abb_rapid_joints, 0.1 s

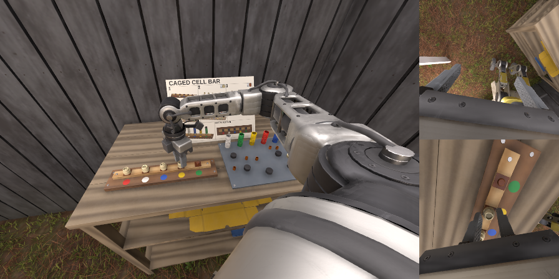R joints 83 52 -90 105 -96 86 -36, 437 -232 50, 0 0 -100, -100 3 0, 30. L joints -4 127 25 107 131 -95 29, 340 331 319, 0 0 -100, 0 -100 0, 110. Torso joints 411. Base. Head -44 38. Camera 102 -60 438, 57 -54 -62, -69 -72 0
T_ROB_R: MoveAbsJ [82.7,52.5,-89.7,104.6,-95.9,85.8,-35.8], vmax, fine, tool0;
T_ROB_R: g_MoveTo 29.8;
T_ROB_L: MoveAbsJ [-4.4,126.7,25.5,107.0,130.8,-95.0,28.8], vmax, fine, tool0;
T_ROB_L: g_MoveTo 110.0;
Set_torso [410.7];
Set_base [0.0,0.0,0.0];
Set_head [-43.9,38.3];

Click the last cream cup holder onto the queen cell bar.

T_ROB_R: MoveAbsJ [84.7,55.9,-88.3,107.6,-93.9,88.3,-36.6], vmax, fine, tool0;
T_ROB_L: MoveAbsJ [-4.4,126.7,25.5,107.1,130.8,-94.9,28.9], vmax, fine, tool0;
Set_base [-0.1,0.0,0.0];
Set_head [-43.8,38.3];
